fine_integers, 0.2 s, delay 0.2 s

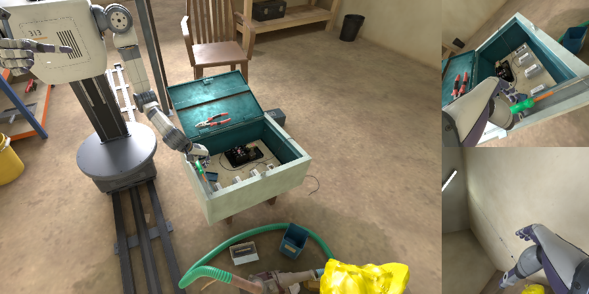R 498 53 1002, 46 89 1, 80 -43 41, 96, tips 15 -12 123, 21 106 124, 4 106 125, -13 107 122, -28 104 102. L 467 369 397, 2 -11 -99, 12 -99 11, 27, tips 15 -26 124, 24 -68 126, 7 -68 125, -10 -41 61, -22 -41 55. Base. Camera 1123 208 1200, -65 26 -71, 40 92 -2
49787,5338,100187,-14038,-13247,-18494,9600,1495,-1203,12307,2111,10564,12424,395,10632,12533,-1254,10667,12163,-2812,10436,10223,46691,36874,39668,30249,1808,183,2736,1547,-2596,12358,2373,-6837,12564,670,-6827,12474,-1026,-4090,6059,-2179,-4054,5459,0,0,0

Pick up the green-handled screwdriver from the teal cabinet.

49796,5329,100165,-14050,-13240,-18490,9600,1492,-1200,12307,2112,10562,12425,393,10631,12533,-1256,10666,12164,-2814,10435,10224,46035,36711,39640,29888,1600,4032,3581,1508,-1786,12453,2377,-6918,12617,669,-6901,12563,-1026,-4090,6259,-2179,-4054,5759,22,2,-2
